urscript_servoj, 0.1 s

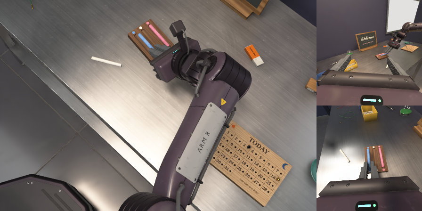R joints 71 15 -61 39 -69 14 -155, 669 -17 902, 12 73 -67, 99 -16 0, 8. L joints -19 26 46 133 -61 4 -136, 464 297 1073, 85 -51 -13, -52 -84 -17, 110. Torso joints 699. Camera 346 -274 1668, 27 19 -94, 68 -73 5
servoj([1.2474, 0.2678, -1.0716, 0.6798, -1.2010, 0.2448, -2.7039]) # right
rq_move(236) # right
servoj([-0.3392, 0.4512, 0.8096, 2.3185, -1.0720, 0.0630, -2.3790]) # left
rq_move(0) # left
set_torso([0.699])

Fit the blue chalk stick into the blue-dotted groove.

servoj([1.2412, 0.2757, -1.0673, 0.6952, -1.1999, 0.2395, -2.6986]) # right
rq_move(239) # right
